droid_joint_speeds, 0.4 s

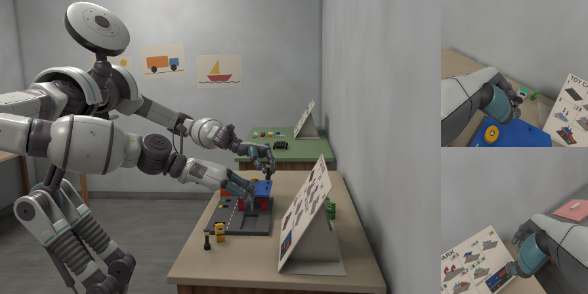R joints 80 92 -69 119 27 -28 132, 705 -465 253, 57 57 -59, 71 -70 0, 49, tips 21 23 153, 30 93 154, 6 93 154. L joints 67 58 -58 120 14 -45 125, 742 148 154, 40 -71 -58, -87 -50 1, 7, tips 22 -41 153, 29 -68 154, 5 -69 154. Torso joints 439. Base. Camera 849 -1588 601, -17 97 -20, 99 16 -4

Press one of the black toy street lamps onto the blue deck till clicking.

[0.00, 0.00, 0.00, 0.00, 0.00, 0.00, 0.00, 0.58, 0.000, 0.000, 0.000, 0.000, 0.000, 0.000, 0.000, 0.000, 0.000, -0.01, 0.00, 0.01, 0.00, -0.01, 0.00, 0.00, 1.00, 0.000, 0.000, 0.000, 0.000, 0.000, 0.000, 0.000, 0.000, 0.000, 0.000, 0.000, 0.000, 0.000]
